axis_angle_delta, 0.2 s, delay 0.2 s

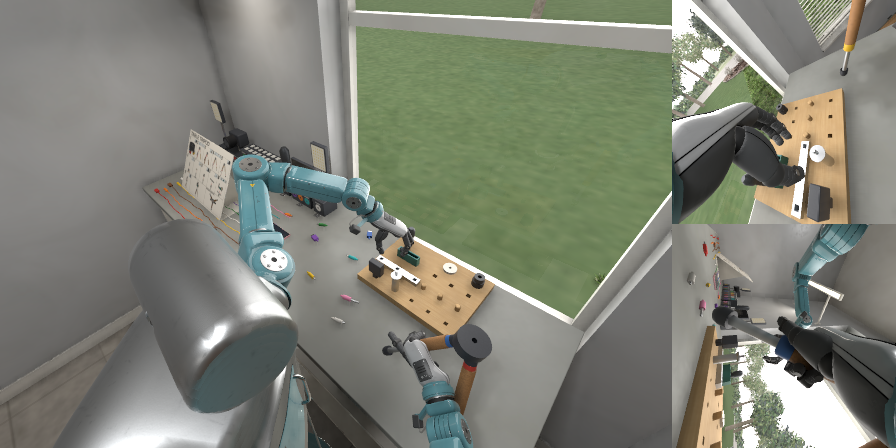R 418 263 143, 27 90 -34, -62 44 65, 0, tips 66 95 79, 22 35 69, 5 35 57. L 351 501 186, 0 0 -100, -100 0 0, 46, tips 15 -17 124, 23 -77 125, 6 -77 125. Base. Camera 286 -167 863, -11 75 -65, 99 9 -6

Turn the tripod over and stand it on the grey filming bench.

right position: -0.6 0.3 -1.7; rotation: -0.32 -0.90 0.29 7.9; thumb: -0.1 0.0 0.1; index: 0.0 0.2 -0.7; middle: 0.0 0.6 -0.3
left position: -0.1 0.0 0.0; gripper: 4.6; thumb: 0.0 0.0 0.0; index: 0.0 0.0 0.0; middle: 0.0 0.0 0.0
